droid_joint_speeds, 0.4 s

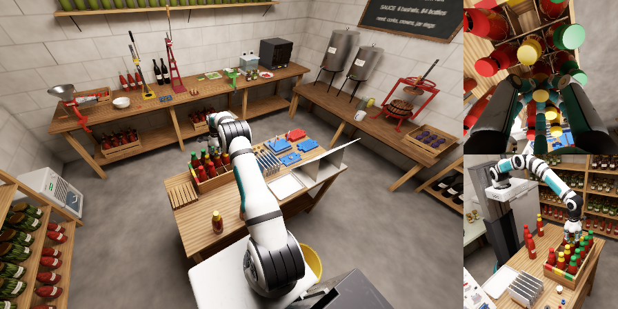R joints 11 63 58 0 60 61, 748 -135 227, -1 0 -100, 30 -95 -1, 20, tips 0 -19 146, 18 -6 146, 11 14 146, -10 14 146, -17 -6 146. Torso joints 862. Base. Camera 17 147 1010, 61 -33 -72, -47 -88 0

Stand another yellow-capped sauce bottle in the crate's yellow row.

[0.00, 0.06, -0.04, 0.00, -0.02, 0.00, 0.86, 0.000, -0.060, 0.036, 0.075, -0.026, 0.057, 0.046, 0.061, 0.055, -0.041, 0.066, 0.057, -0.078, -0.017, 0.057, 0.000, 0.000, 0.000, 0.000]
